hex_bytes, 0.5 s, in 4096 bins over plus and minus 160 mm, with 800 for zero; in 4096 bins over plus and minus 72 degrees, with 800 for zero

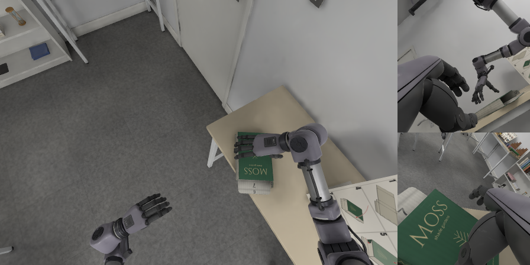R 226 735 188, 0 100 0, -100 0 5, 96, tips 15 -37 107, 29 130 106, 5 131 107, -19 131 103, -45 123 84. L -116 728 -3, 81 40 43, -35 92 -19, 39, tips 15 -20 124, 23 -74 126, 5 -74 125, -13 -75 122, -34 -75 110. Base. Head -8 69. Camera 791, 0 93 36, 100 0 0

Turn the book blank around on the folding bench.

80C8128C6800800800000800800800800800800800800800800800800800800800800800800800800800969800800800800800800800800800800800800800800800800800800800800
